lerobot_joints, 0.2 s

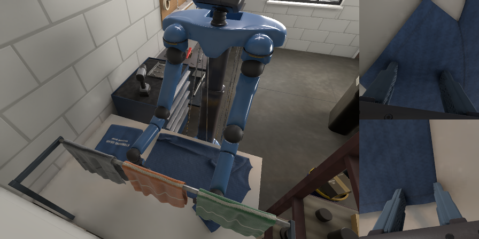R joints 6 29 59 0 -89 84, 601 -272 834, 0 0 -100, 100 0 0, 45. L joints -1 47 28 0 -74 91, 664 202 834, 0 0 -100, -100 0 0, 66. Torso joints 736. Base. Camera 983 165 1902, -63 -26 -74, -36 93 -2
{"right_j1.pos": 6.2, "right_j2.pos": 29.2, "right_j3.pos": 59.5, "right_j4.pos": 0.1, "right_j5.pos": -89.0, "right_j6.pos": 83.6, "right_grip.pos": 48, "left_j1.pos": -1.3, "left_j2.pos": 46.6, "left_j3.pos": 27.9, "left_j4.pos": 0.0, "left_j5.pos": -74.4, "left_j6.pos": 91.5, "left_grip.pos": 70, "t1.pos": 736.1, "forward.pos": 0.0, "left.pos": 0.0, "turn_left.pos": 0.0}

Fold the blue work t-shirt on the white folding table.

{"right_j1.pos": 6.3, "right_j2.pos": 29.3, "right_j3.pos": 58.7, "right_j4.pos": 0.2, "right_j5.pos": -88.3, "right_j6.pos": 83.5, "right_grip.pos": 48, "left_j1.pos": -1.4, "left_j2.pos": 45.5, "left_j3.pos": 29.3, "left_j4.pos": 0.0, "left_j5.pos": -74.7, "left_j6.pos": 91.5, "left_grip.pos": 60, "t1.pos": 735.6, "forward.pos": 0.1, "left.pos": 0.0, "turn_left.pos": 0.0}
